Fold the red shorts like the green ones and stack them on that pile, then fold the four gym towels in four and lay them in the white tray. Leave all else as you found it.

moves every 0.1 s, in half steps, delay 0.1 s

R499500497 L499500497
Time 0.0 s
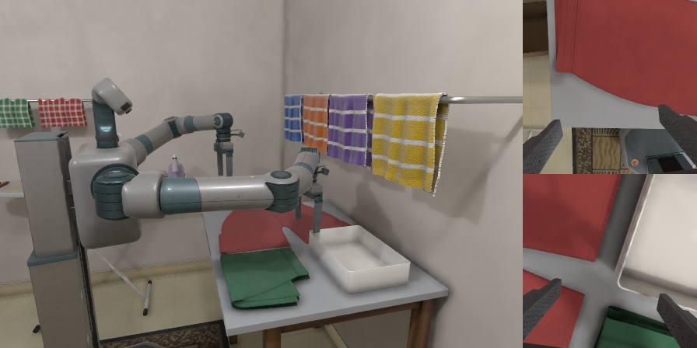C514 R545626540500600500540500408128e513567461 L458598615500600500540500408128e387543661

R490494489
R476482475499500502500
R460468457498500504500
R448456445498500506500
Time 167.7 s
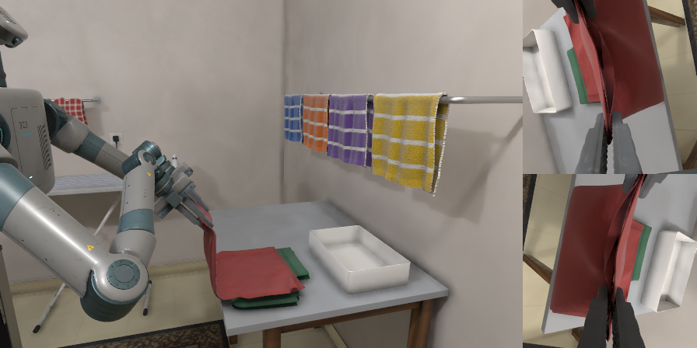C514 R463599473559578522573437527007e432589386 L455599507563578508423563491007e387590571

R514492504485500539500e558420523 L514492504495500541500e560420508
R512492503486500538500e550422519 L511492505494500539500e553422509
R510492502486500533500e544424514 L510492502496500535500e546424509
R508494501487500531500e540428513 L506494501495500533500e540428508
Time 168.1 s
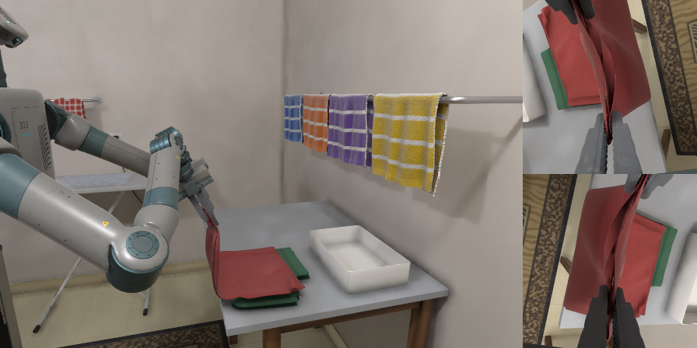C514 R466597474539591515585458532007e442577390 L458597508541591506410542489007e398577572

R506496502490500528500e535432509 L506496501496500529500e535432509
R504496502492500523500e530438506 L504498502496500524500e528440510
R502496501496500515500 L502498501497500516500
hold
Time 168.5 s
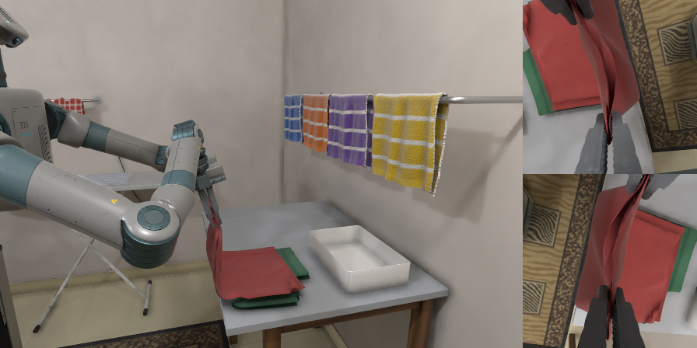C514 R468597475523597509591476534007e448566391 L459597508524597504404524489007e404566573

hold
hold
hold
hold
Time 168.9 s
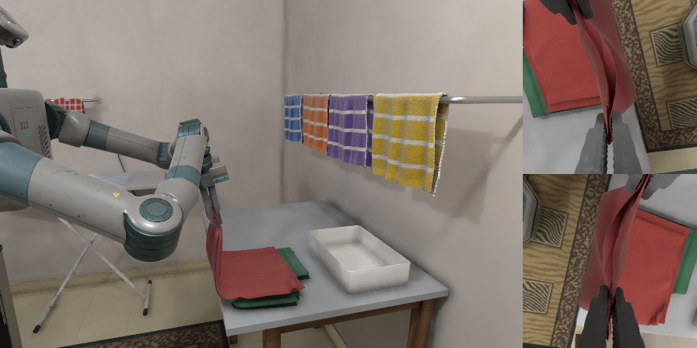C514 R468596475519598508592479534007e449563391 L460596508521598503403521488007e405563573

B501500500
B507500500
B516500500
B525500500
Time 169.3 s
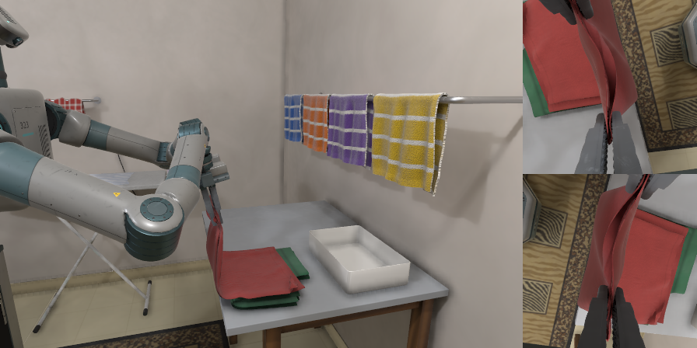C514 R469596475520598508592479534007e450563392 L461596509521598503403521488007e405564574

B533500501
B541500501
B546500501
B548500500
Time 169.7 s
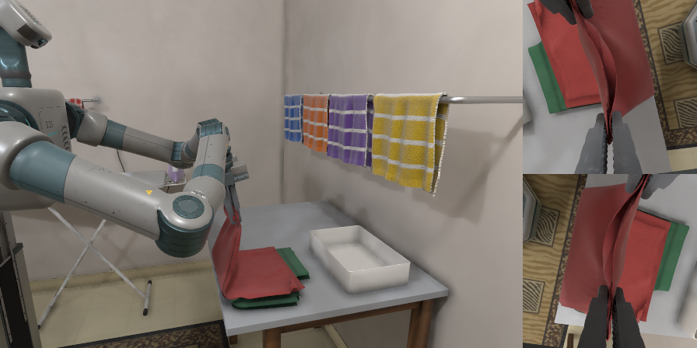C514 R485596479520598508592479534007e463564395 L476596513521598503403521488007e418564577

R496500498 B549500500
B548501501
B545501501
B541500500
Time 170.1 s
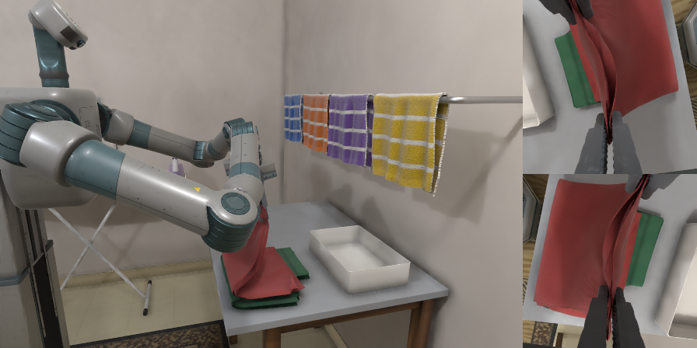C514 R505596484519598508591479535007e483563400 L496596518521598503403521488007e439563582

B535500500
B528500501
B519500500
B510500500
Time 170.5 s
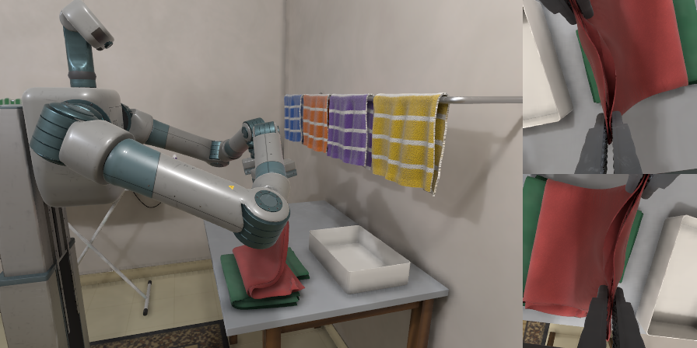C514 R519597488519598508591479535007e499564404 L510597522520598503403521488007e453563586

hold
hold
hold
hold
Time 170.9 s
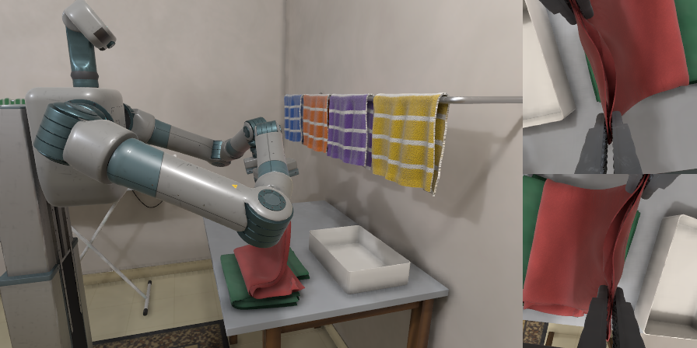C514 R519596488520598508591479535007e501564405 L511596522521598503403521488007e456563587

hold
hold
hold
hold
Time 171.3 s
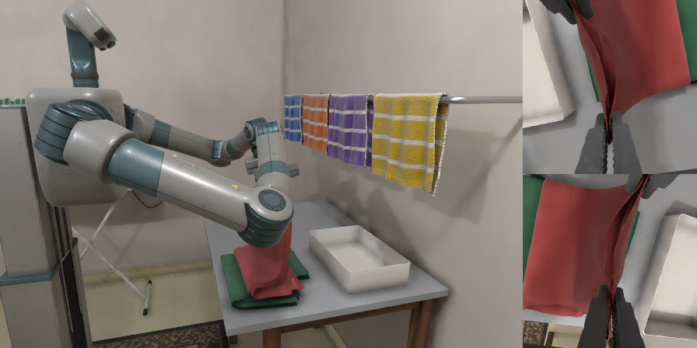C514 R520596488519598508591479535007e501564405 L511596522521598503403521488007e456564587

hold
hold
hold
R483508495498500504500e504486495 L483508495500500504500e504486506
R464514489496500509500e509476489 L464514489498500510500e503476512
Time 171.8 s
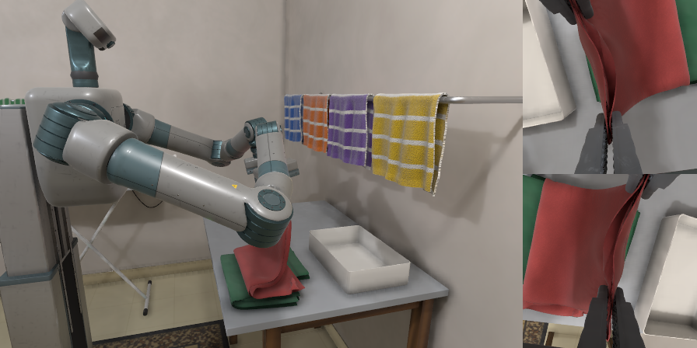C514 R520596488520598508591479535007e501564405 L511596522521598503403521488007e456564587

R442520484494500515500e512464481 L442518484498500514500e502464520
R429522478492500518500e515456480 L430522481497500518500e503456523
R423524478492500518500e515450480 L424524478496502520500e503452523
R423526476491500520500e514448482 L424526478495502522500e504450521
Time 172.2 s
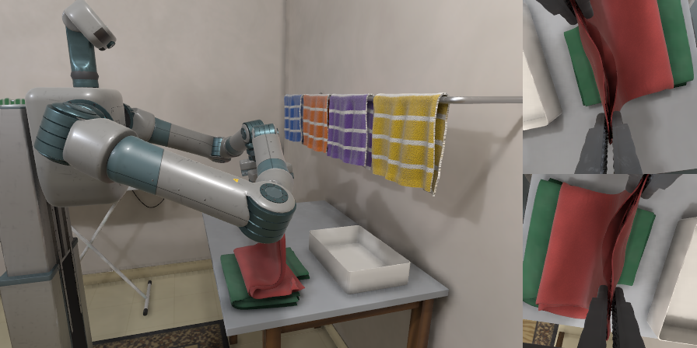C514 R514599487514599505592485535007e502559402 L505599520515599503402516488007e456559590

R429524478492500518500e513452486 L431524479496502520500e506452518
R440520483495500517500e511458490 L440520483497500518500e505458513
R459512489e507472494 L459514489e506472507
R479506493
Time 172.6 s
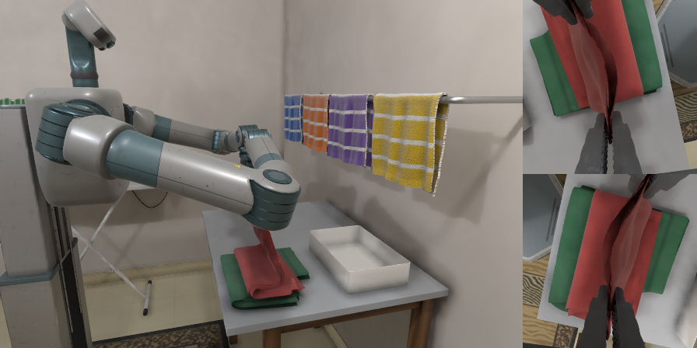C514 R500603483503600501593497535007e504551399 L492603517503600500401503489007e457552593

R491502496498500504500
hold
hold
hold
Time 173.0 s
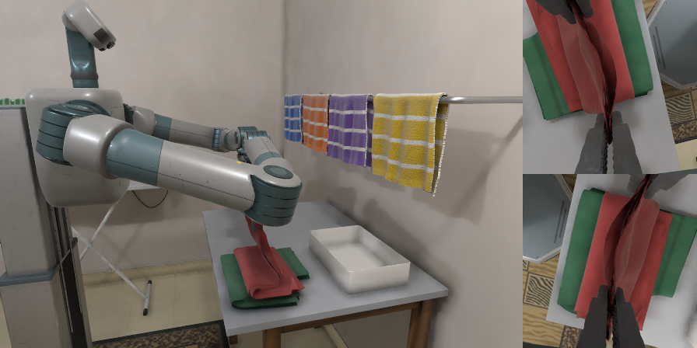C514 R498604482500600500594500535007e505550399 L489604516500600500401500488007e457550593

hold
hold
R496500500
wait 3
R504510500498500504500 L504510500500500504500
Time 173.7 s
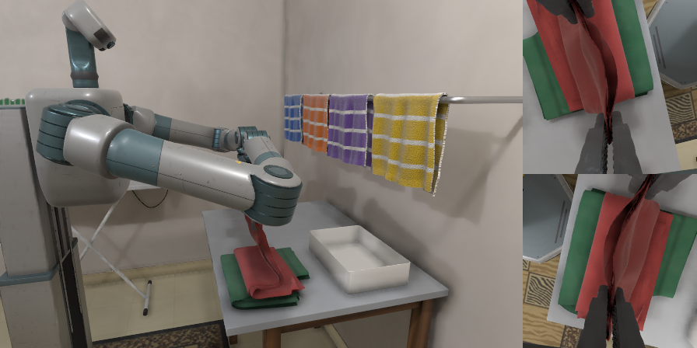C514 R498604482500600500594500535007e505550399 L490604516500600500401500488007e457550593

R513518501497500507500 L512518503499500508500
R520528504495500511500 L520528504499500513500
R525532507496500514500 L525534507498500514500
R527536507495500517500 L527538507497500516500
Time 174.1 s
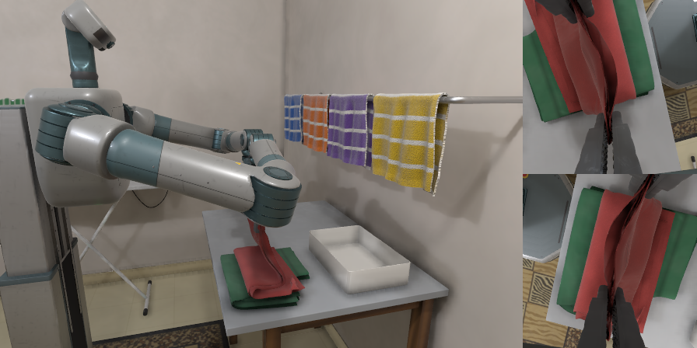C514 R500607483496600498593505535007e505551400 L492607517495600500401495488007e457551592

R531540509494500519500 L530540506497500518500
R533542510492500518500 L534542508498500521500
R537544509492500518500 L537544509498500521500
R540544508492500518500 L539544510498500521500
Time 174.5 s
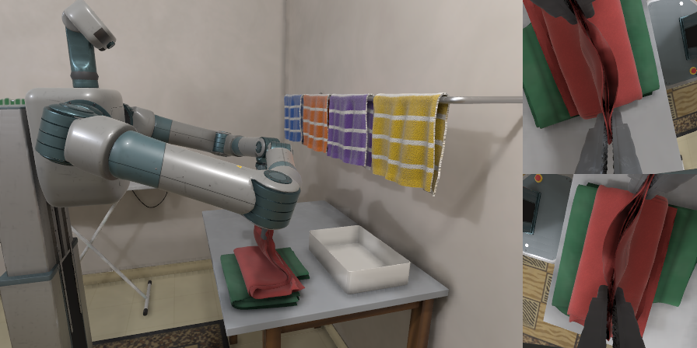C514 R506613484484599494592517535007e504553403 L498613518483599498402483488007e459554589

R542544509491502520500 L539544510498500521500
R542544509491500520500 L541544511498500521500
R543544512492500518500 L543544512498500519500
R543542512494500515500 L543542512497500516500
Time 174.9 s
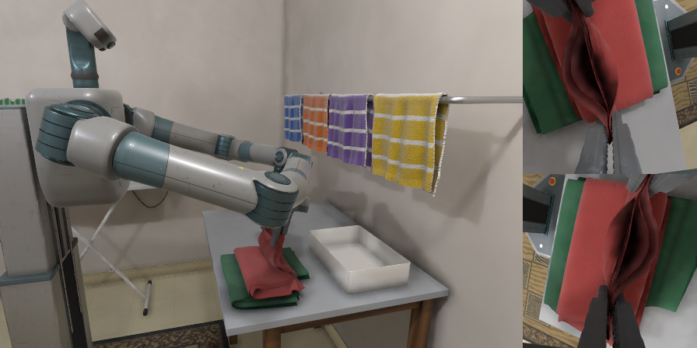C514 R513621486472595489589530534007e504556411 L505621520470595496405470489007e462556582

R543540512494500513500 L544540510498500514500
R543538512494500513500 L544538510499500513500
R541536511494500513500 L541536511499500513500
R539532510495500511500 L539532510500500511500
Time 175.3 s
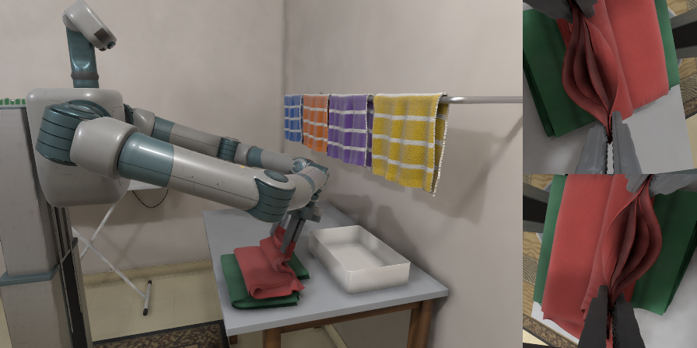C514 R520627487464592486587538532007e504558422 L512627521462592495408461489007e467558572

R535530509496500509500 L535530511500500511500
R532526507497500507500 L532526507499500508500
R526522505498500506500 L525520507499500506500
R516514503498500504500 L515512504
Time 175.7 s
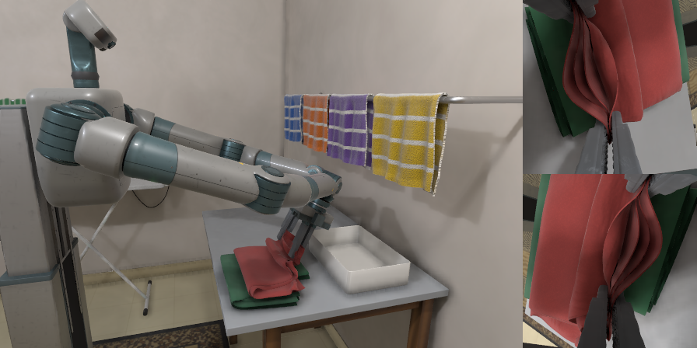C514 R528633489457589484583546531007e502558434 L519633523454589494412454490007e471558559

L506506502
hold
hold
hold
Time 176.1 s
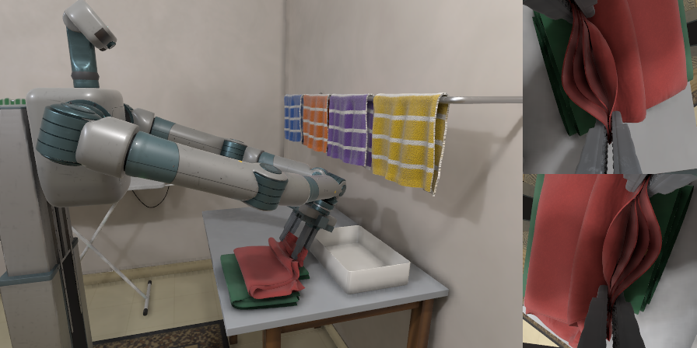C514 R529634490456588484583547531007e501557440 L521634524454588494412453490007e473557554

R493486497499500497500 L492488499501500498500
R488472497500500496500 L487472499502500496500
R485456496502500494500 L484458497501500494500
R481450494503500493500e516476452 L479450498501500492500
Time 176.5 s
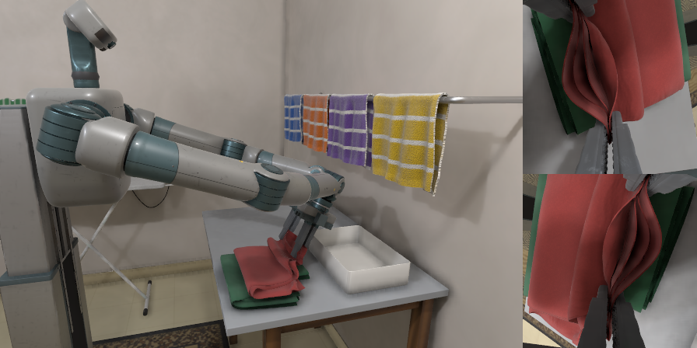C514 R529631489458589483584545531007e502557437 L520631523455589495412455489007e472557556

R477444492504500491500 L477446497501500492500e491472551
R475442492504500491500 L476442496501500492500e493460551
R473438491504500491500e519458451 L474438495500500489500e493452556
R472436490503500493500e518452453 L468436493500500489500e491454553
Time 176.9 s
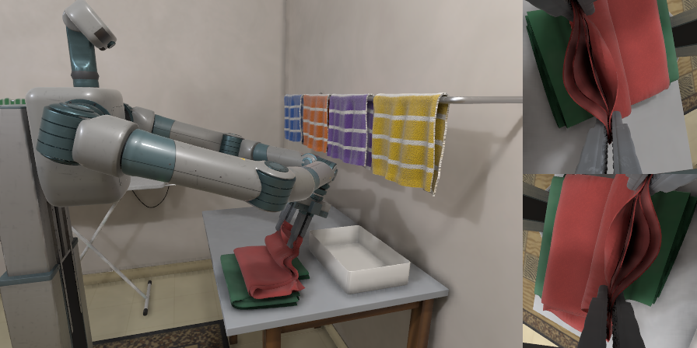C514 R525622488463592485586540532007e504553427 L517622523460591496409460489007e470553567

R467432490504500491500e517450455 L466434494500500489500e489458550
R463432491504500491500e514448456 L462434492502500490500e488452547
R459430489503500493500e514440456 L459430493501500492500e490440544
R456430486502500494500e513442460 L454430491501500492500e490442539
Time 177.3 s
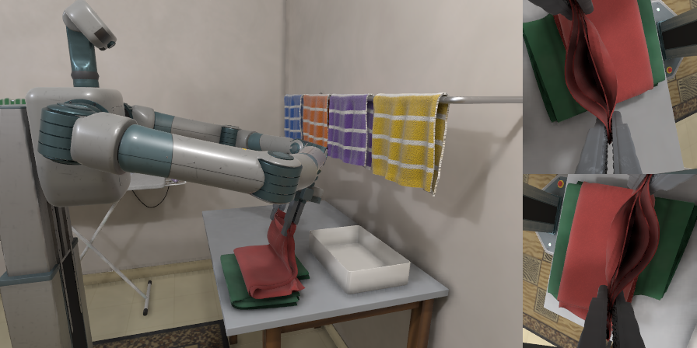C514 R520610487469594488588533533007e507546418 L511611522466594497407466489007e468546577

R452428484502500494500e508450462 L450428489501500494500e489450536
R448428484502500494500e505458463 L446428488501500494500
R444428484503500493500 L445428487501500494500
R442430484503500493500 L441430486501500492500e487448531
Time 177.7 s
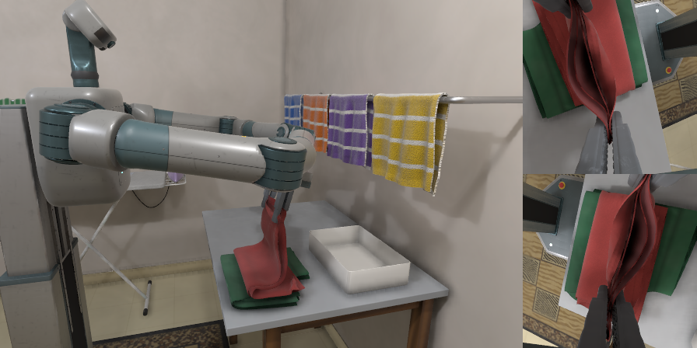C514 R512598485473596489590529534007e509537410 L503598520471596497405471489007e466537584

R440430483503500493500e503442468 L439432485501500492500e487434531
R438434482502500494500e502430470 L437434484501500494500e489432526
R436438481502500494500 L435440485501500494500
R434444481502500494500 L435444485501500494500
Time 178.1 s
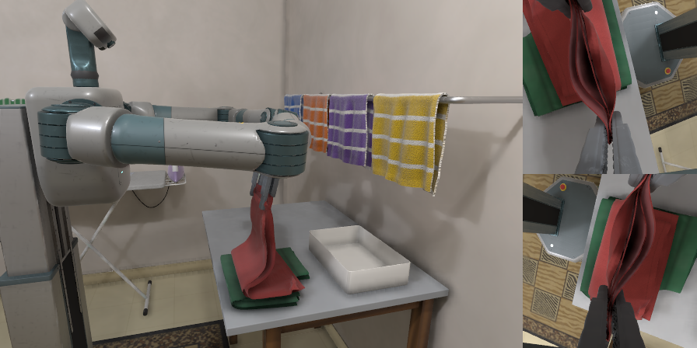C514 R502586482478597491591524534007e509528404 L493586518476597497404476488007e463528590

R434448481502500494500 L435448485501500494500
R434454481502500494500 L433454484501500494500
R433458480502500494500 L433458484
R433464480 L431464483502502496500
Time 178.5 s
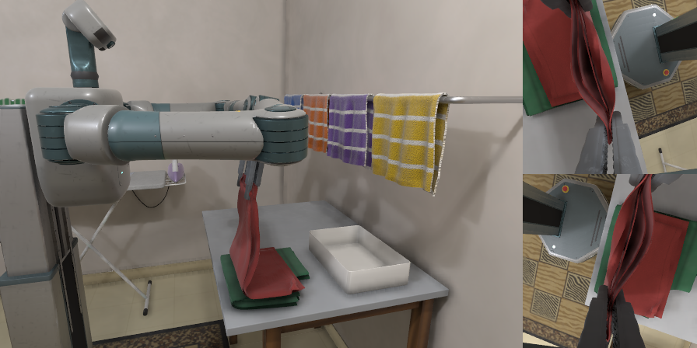C514 R491578479482598493592520534007e509521400 L482578515481598497403480488007e461521594

R434476481502500496500 L435476485502502496500
R438488482 L436490486
R444504484 L442506488
R449518487 L448520489
